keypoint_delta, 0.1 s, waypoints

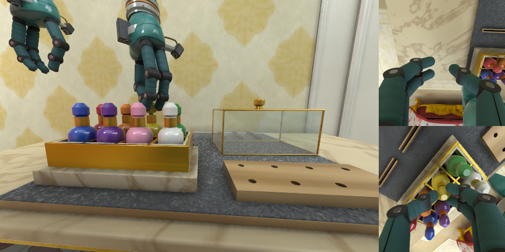R -76 -10 245, 5 99 -9, 65 -10 -75, 10, tips 0 -14 144, 12 14 146, -12 13 146. L -339 -102 314, 1 100 1, 100 -1 -9, 22, tips 0 20 145, 12 -19 146, -12 -19 147. Base. Head 5 8. Camera 919, 0 14 99, 100 0 0

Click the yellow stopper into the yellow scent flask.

R501514500505499492491501508t500530482i500475488m500476488 L501500500495500500504500499t500499500i500499500m500500500 B500500500 E499500
